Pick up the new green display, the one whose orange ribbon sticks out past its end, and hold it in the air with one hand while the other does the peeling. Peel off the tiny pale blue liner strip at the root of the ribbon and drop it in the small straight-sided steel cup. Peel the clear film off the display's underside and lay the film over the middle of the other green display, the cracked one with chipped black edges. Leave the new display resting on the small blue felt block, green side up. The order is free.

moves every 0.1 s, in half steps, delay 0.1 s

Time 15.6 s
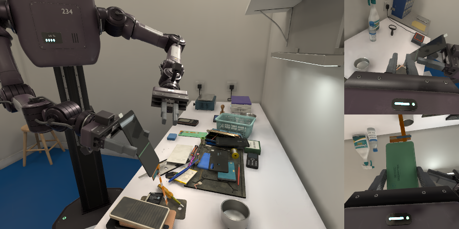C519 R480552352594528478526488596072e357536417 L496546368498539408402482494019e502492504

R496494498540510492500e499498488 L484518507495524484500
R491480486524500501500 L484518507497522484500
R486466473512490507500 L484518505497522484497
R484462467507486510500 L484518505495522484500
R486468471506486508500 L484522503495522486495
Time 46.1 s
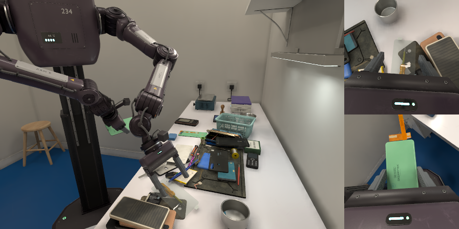C519 R439583459516568571555554436071e370499376 L500599369550579466427519435084e491506460

hold
hold
L498498502
hold
hold
hold
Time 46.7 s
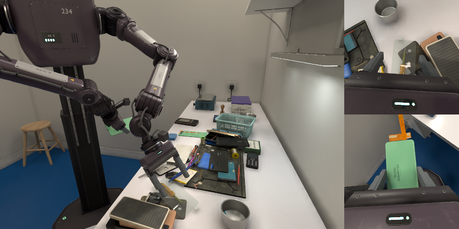C519 R439583459516568571555554436071e370499376 L500599369550579466427519435087e491506460

L496514498500500500497
L496532498500500500496
L494536498
L496528498
L496522500500500500497
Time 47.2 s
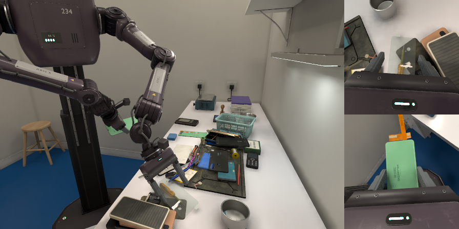C519 R439583459516568571555554436071e370499376 L500606369550579466427519435083e488508458

L498514504
L498506504
hold
hold
L496498500500500500497
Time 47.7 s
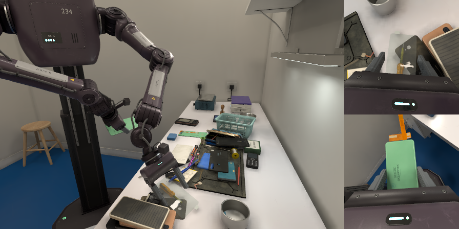C519 R439583459516568571555554436071e370499376 L500609369550580466427519434079e487510456

L498498500500500500496
hold
L498496502500500500497
hold
L498498500500500500497
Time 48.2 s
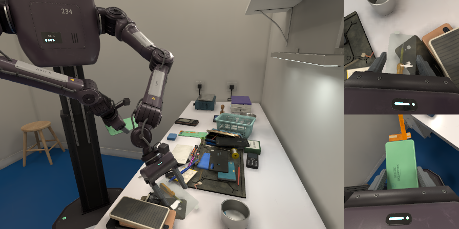C519 R439583459516568571555554436071e370499376 L500609369550580466427518435072e487510456

hold
hold
L496498500500500500496
L496498500500500500509
hold
